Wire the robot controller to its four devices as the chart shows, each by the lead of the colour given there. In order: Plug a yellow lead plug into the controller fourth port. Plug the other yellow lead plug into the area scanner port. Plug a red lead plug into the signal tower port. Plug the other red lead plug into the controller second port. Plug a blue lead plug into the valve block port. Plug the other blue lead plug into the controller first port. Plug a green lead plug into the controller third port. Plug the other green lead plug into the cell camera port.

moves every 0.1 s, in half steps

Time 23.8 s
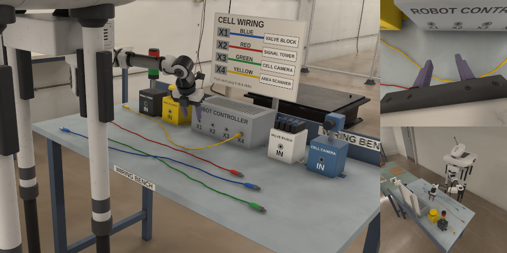C519 R508619631519590539590500456049e408563628

R425500574500486500500e420498473
R423500575501486502500e426498471
R423500575500486500500e432498469
R425500574500486500500e440500469
R425500574500486500500e447500471
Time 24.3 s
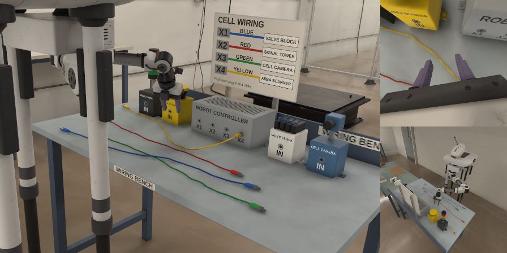C519 R488619651514590541595500468049e388563620

R425498574500486500500e451502469
R423498575502486499500e455498470
R423500575503488501500e463500474
R423500575501488502500e469500476
R425502574500486500500e475502481
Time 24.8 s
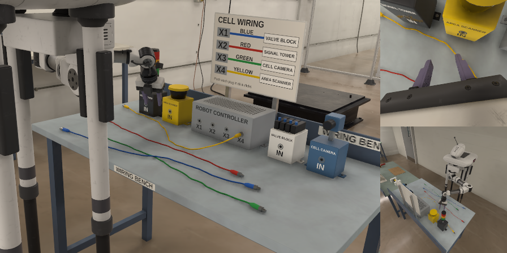C519 R466619672509590543598500480049e377563612

R425498574500486500500e478502484
R423496575502486499500e483500486
R422502573500486500500e486504488
R423502575500486500500e492506494
R428502577500486500500e498506501
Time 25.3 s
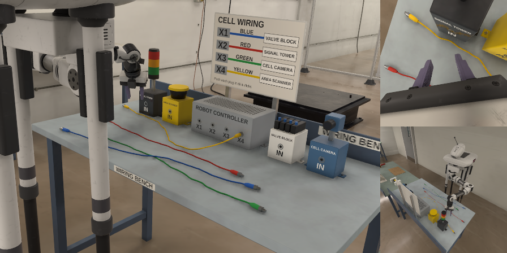C519 R445619692503590543600500493049e373564609

R430504578502486499500e509504508
R438510584502486499500e521504519
R450518589500486500500
R465524589501488502500
R478526584503488501500
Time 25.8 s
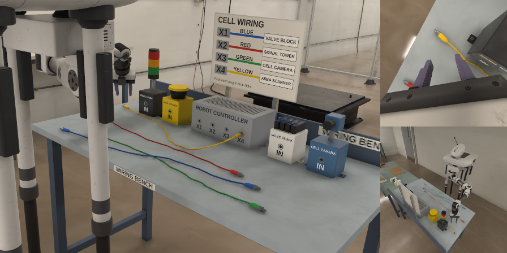C519 R430623716498590543600500506049e380567615

R488528575502490499500
R497526564502492499500
R501518544503494501500
R503508518
R503502503
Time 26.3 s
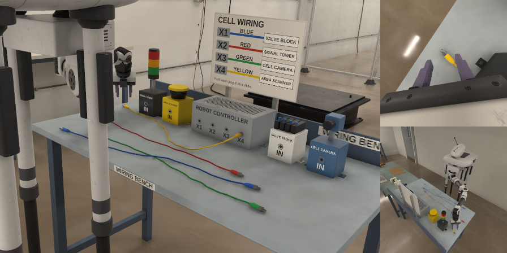C519 R428629730495590543599500512049e392571622

hold
hold
hold
R501522504500498500504e507504502
R500544506e511516503
R502552506e511524501
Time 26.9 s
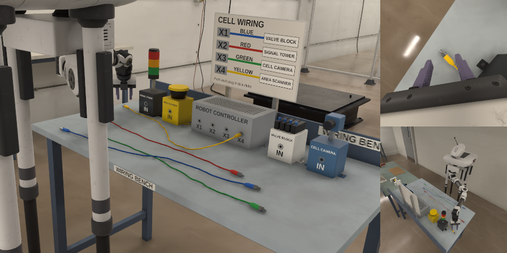C519 R428633730494590543599500513049e394572622

R501548504e508522500
R500540500
R500528500
R500516500
hold
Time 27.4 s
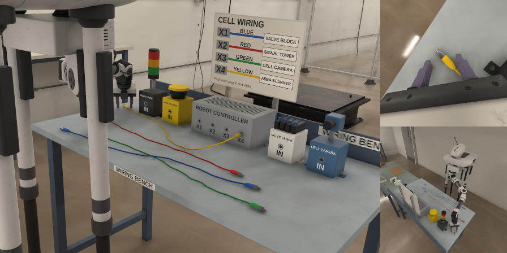C519 R429643731494590543599500513053e395577622

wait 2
R500500500500500500460
R500500500500500500460
R500500500500500500460
hold
R500500500500500500462
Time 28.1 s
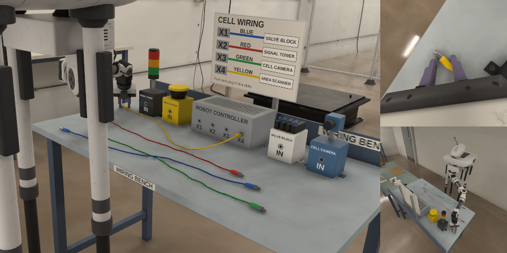C519 R429643731494590543599500513024e395577622

hold
hold
hold
R497488497500502500500
R493466492500504500500
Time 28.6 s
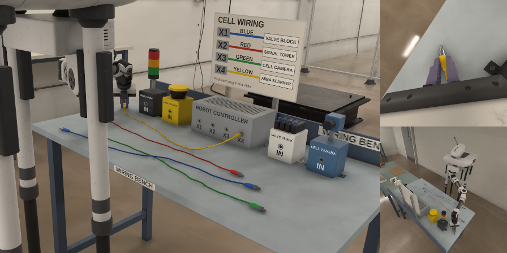C519 R428642730494590543599500512013e395577622

R493444485500512500500
R497430478500524500500
R504430465500532500500e451462478
R515438449499534498500
R530452436497536499500
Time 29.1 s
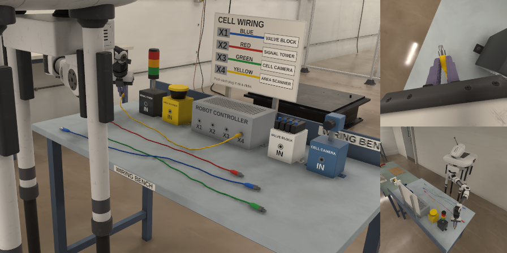C519 R429625722504590544600500490013e383569616

R542472428498536501500
R550490426500536500500
R554498424499536498500e468502472
R554500424497536499500e471502474
R553500423498536501500e476502478
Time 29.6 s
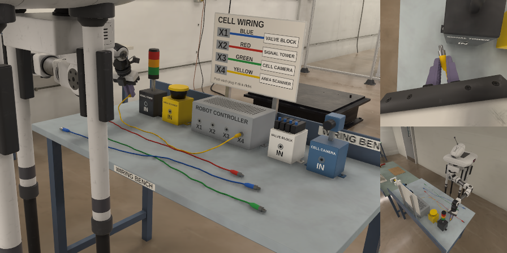C519 R442621702518590540591500458013e372568608

R553502423500538500500e479504481
R554502424500538500500e482506483
R555502422498528501500e488508487
R556500418497514499500e491500490
R558504417499506498500e494500494
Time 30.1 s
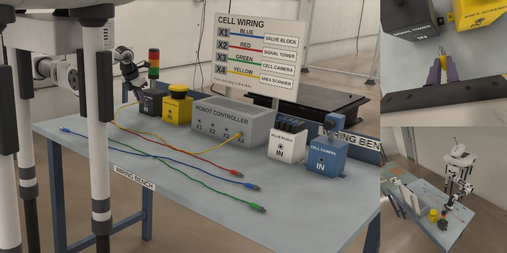C519 R456621680528590533576500435013e368569604

R560508425500502500500e503502503
R560518445e518506517
R558532478e532512530
R549536503e535514531
R534532516
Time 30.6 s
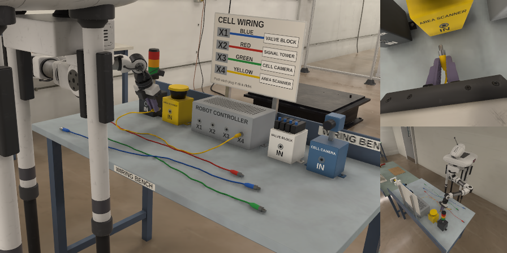C519 R472627669528590533575500434013e373571609

R520522517
hold
R503502501
hold
hold
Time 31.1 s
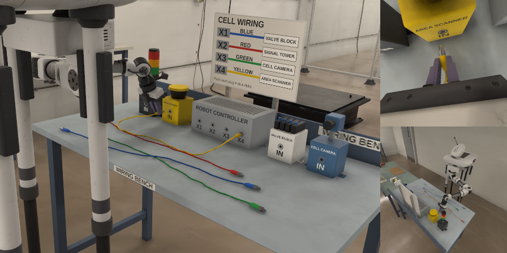C519 R474630672529590533575500434013e376573611

hold
R509500501
R518500503
R521502506
R519502507
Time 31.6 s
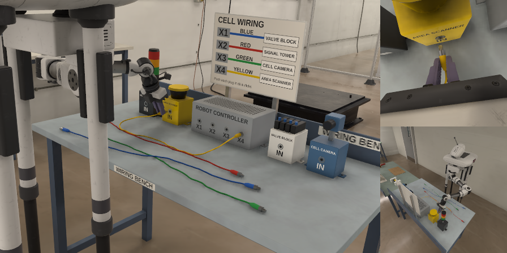C519 R478630672528590533575500434013e378573613

R513500508
R510500512
R509500510
R509500508
R507500510
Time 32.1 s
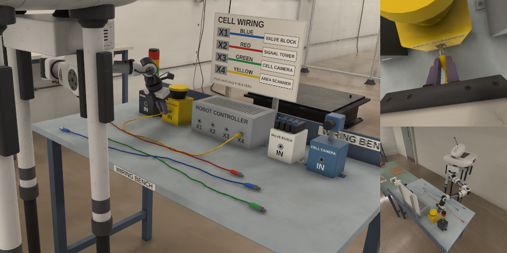C519 R481630675528590533575500434013e382574615

R507500510
R510498512
R511498513
R511498515
R512498517
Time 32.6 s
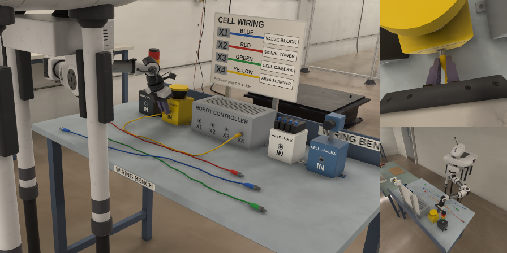C519 R482631677528591531575500434013e384574617

R511498515
hold
hold
R501498504
R497498499
R497498497e492492496
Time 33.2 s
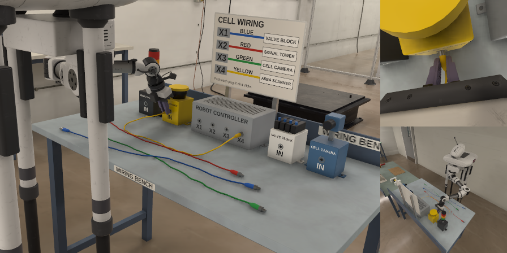C519 R483631677528590533575500434013e384574617

Re495494497
hold
hold
R500500500
hold
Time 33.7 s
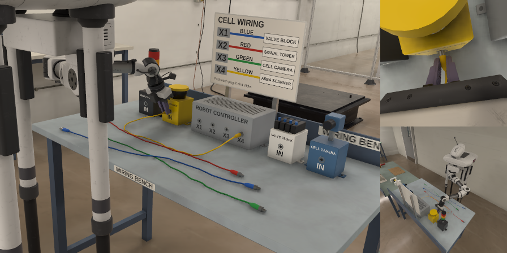C519 R483631677529590533575500434013e384574617

hold
hold
R499500498500500500519
hold
hold
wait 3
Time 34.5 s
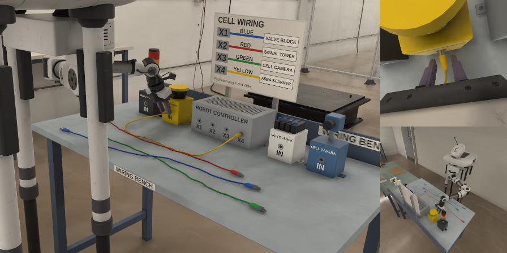C519 R482631677529590533575500434032e384574616

R498498501
R490480495500498500500
R479460488500496500500
R463452489500486500500
R450456495500472500500
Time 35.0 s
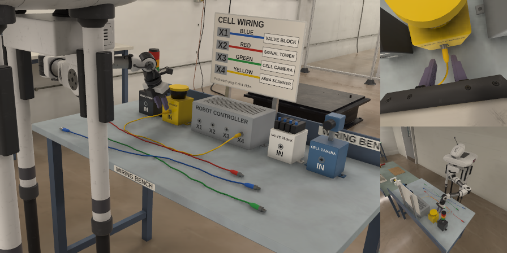C519 R478624675527590535579500438032e380571614

R437470505498464501500e470474478
R431486513498464501500e473480479
R428494518500464500500e474490477
R426498519500464500500e474500477
R427498521500464500500e474494477
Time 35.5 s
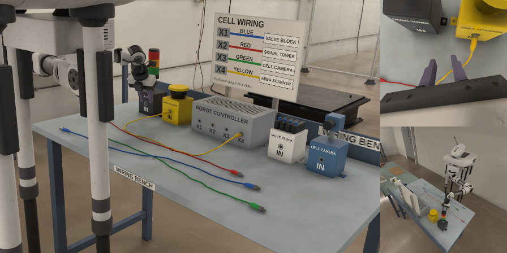C519 R459619678514590541595500468032e372567608

R426504519500464500500
R427500521501462502500
R427500521499462503500
R429500520500464500500e484494488
R426500519500464500500e484494484
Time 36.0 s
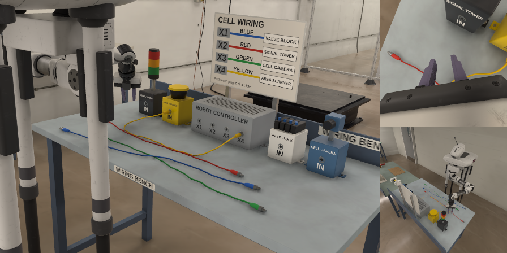C519 R439619684499590544600500503032e367566603

R426500519500464500500e489496487
R426500519500464500500e491496490
R426504519500464500500
R428506518500464500500
R430510516501464502500
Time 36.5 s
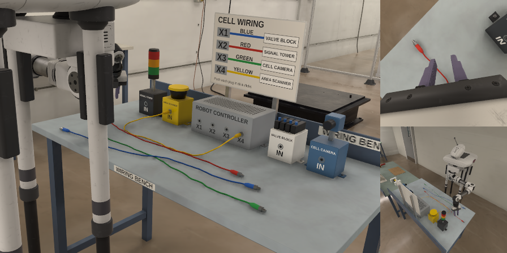C519 R419620689485590541593499537032e364566600

R430516516499464503500e499502498
R430520518498462501500e499506498
R434526517500462500500e503508503
R439532513500466500500
R449528512501470502500
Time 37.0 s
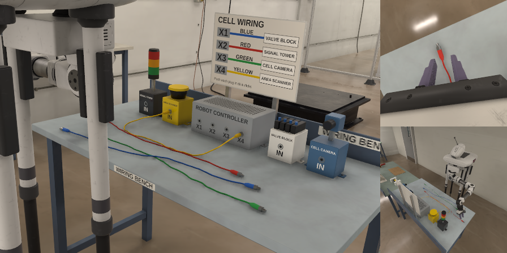C519 R400626694472590532575500566032e364569600

R468520506501482502500
R489508504500494500500
R498500501
hold
hold
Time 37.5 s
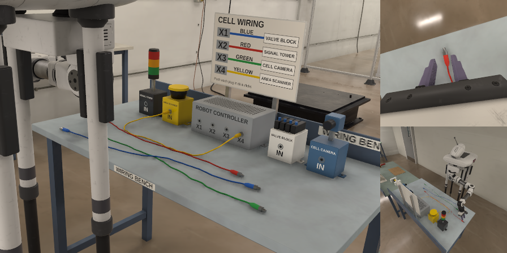C519 R396629695469590530569500572032e365570600

hold
R499522503
R499544504
R499550504e505522503
R499546503e505518503
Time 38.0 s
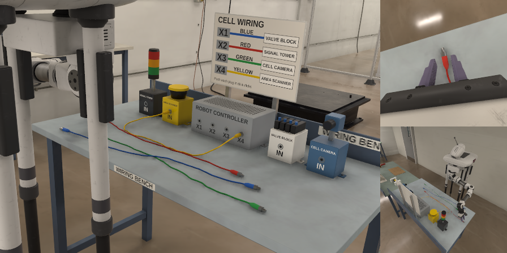C519 R396637695469590530569500572032e365574601

R500538500e502514499
R500530500
R500516500
hold
hold
